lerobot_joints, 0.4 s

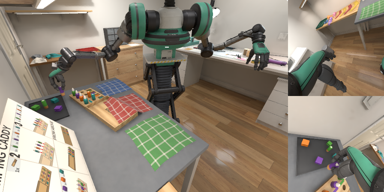R joints -32 32 57 107 12 -92 67, 147 -699 142, -1 -1 -100, -27 -96 2, 13, tips 15 32 124, 24 58 125, 6 62 125, -10 43 56, -22 42 51. L joints -26 28 65 121 75 -97 -41, 240 502 221, 0 0 -100, -94 34 0, 96, tips 15 12 123, 21 -106 124, 4 -106 125, -13 -107 122, -28 -104 102. Torso joints 330. Base. Camera 940 -321 512, -84 14 -52, 18 98 -2
{"right_j1.pos": -31.8, "right_j2.pos": 32.2, "right_j3.pos": 56.9, "right_j4.pos": 106.6, "right_j5.pos": 11.6, "right_j6.pos": -91.6, "right_j7.pos": 67.2, "right_grip.pos": 13, "right_thumb_x.pos": 14.8, "right_thumb_y.pos": 32.1, "right_thumb_z.pos": 124.2, "right_index_x.pos": 24.5, "right_index_y.pos": 58.2, "right_index_z.pos": 125.1, "right_middle_x.pos": 6.2, "right_middle_y.pos": 62.0, "right_middle_z.pos": 125.5, "right_ring_x.pos": -9.9, "right_ring_y.pos": 42.8, "right_ring_z.pos": 55.9, "right_little_x.pos": -21.9, "right_little_y.pos": 41.7, "right_little_z.pos": 51.0, "left_j1.pos": -26.4, "left_j2.pos": 28.4, "left_j3.pos": 65.4, "left_j4.pos": 121.1, "left_j5.pos": 75.5, "left_j6.pos": -97.3, "left_j7.pos": -41.1, "left_grip.pos": 100, "left_thumb_x.pos": 15.0, "left_thumb_y.pos": 12.0, "left_thumb_z.pos": 123.1, "left_index_x.pos": 21.1, "left_index_y.pos": -105.7, "left_index_z.pos": 124.2, "left_middle_x.pos": 4.0, "left_middle_y.pos": -106.2, "left_middle_z.pos": 125.3, "left_ring_x.pos": -12.5, "left_ring_y.pos": -106.9, "left_ring_z.pos": 121.5, "left_little_x.pos": -28.1, "left_little_y.pos": -104.4, "left_little_z.pos": 102.2, "t1.pos": 330.4, "forward.pos": 0.0, "left.pos": 0.0, "turn_left.pos": 0.0}

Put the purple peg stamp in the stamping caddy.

{"right_j1.pos": -43.2, "right_j2.pos": 15.7, "right_j3.pos": 61.7, "right_j4.pos": 125.3, "right_j5.pos": 11.3, "right_j6.pos": -91.1, "right_j7.pos": 66.5, "right_grip.pos": 0, "right_thumb_x.pos": 16.0, "right_thumb_y.pos": 49.0, "right_thumb_z.pos": 118.5, "right_index_x.pos": 22.7, "right_index_y.pos": 51.2, "right_index_z.pos": 122.9, "right_middle_x.pos": 5.9, "right_middle_y.pos": 52.7, "right_middle_z.pos": 121.4, "right_ring_x.pos": -10.0, "right_ring_y.pos": 43.0, "right_ring_z.pos": 55.9, "right_little_x.pos": -21.3, "right_little_y.pos": 41.0, "right_little_z.pos": 51.4, "left_j1.pos": -26.4, "left_j2.pos": 28.4, "left_j3.pos": 65.3, "left_j4.pos": 121.1, "left_j5.pos": 75.4, "left_j6.pos": -97.2, "left_j7.pos": -41.1, "left_grip.pos": 100, "left_thumb_x.pos": 15.0, "left_thumb_y.pos": 12.0, "left_thumb_z.pos": 123.1, "left_index_x.pos": 21.1, "left_index_y.pos": -105.7, "left_index_z.pos": 124.2, "left_middle_x.pos": 3.9, "left_middle_y.pos": -106.2, "left_middle_z.pos": 125.3, "left_ring_x.pos": -12.6, "left_ring_y.pos": -106.9, "left_ring_z.pos": 121.5, "left_little_x.pos": -28.2, "left_little_y.pos": -104.4, "left_little_z.pos": 102.2, "t1.pos": 331.1, "forward.pos": 0.0, "left.pos": 0.0, "turn_left.pos": 0.0}
